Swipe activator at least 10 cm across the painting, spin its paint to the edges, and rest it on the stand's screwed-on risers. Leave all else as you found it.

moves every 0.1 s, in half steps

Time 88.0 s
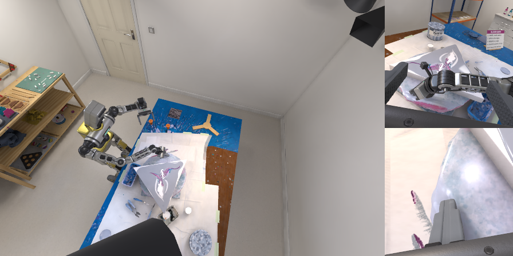C556 R472906434564576506494513401000e372865397 L425818471535529411407499463110e391861559

R515510492498502496500
R507510493
hold
hold
R500498494
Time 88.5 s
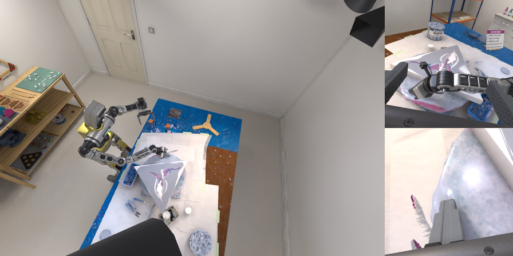C556 R473906434566575505494512401000e372865399 L425818471535529411407499463110e391861559

R494488492502500504500
R475486477502498513500
R452490461502496524500
R442496454504496531500
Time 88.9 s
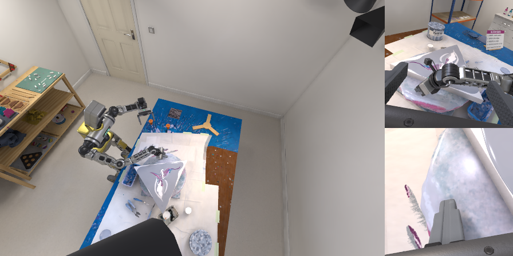C556 R466904428555583508494513401000e371864392 L425818471535529411407499463110e391861559

R440500455504496531500
R451510465501496525500
R465518476502496518500
R483520486502498510500
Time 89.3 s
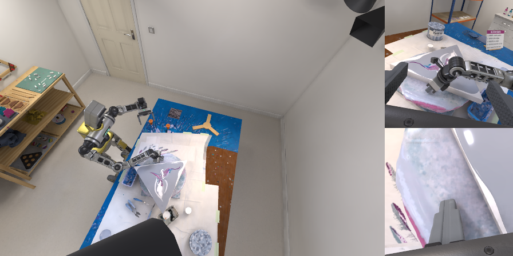C556 R456906422541591511495514401000e369864385 L425818471535529411407499463110e391861559

R498518493
R521512498500502494500
R540510499498502487500
R551510495498502485500
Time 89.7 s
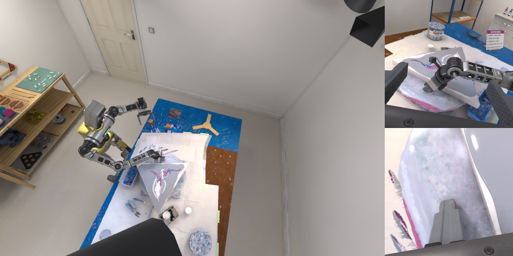C556 R462906422547588511495515401000e370864387 L425818471535529411407499463110e391861559

R548510493498502485500
R529512492
R501512493499502501500
R450514495499500518500
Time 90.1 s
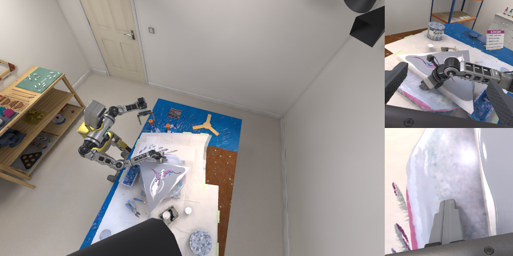C556 R465906422551586510495515401000e371863390 L425818471535529411407499463110e391861559

R398514484497498535500
R340518431493502554500e454520411
R313518364487508561500
R371516265473518538500
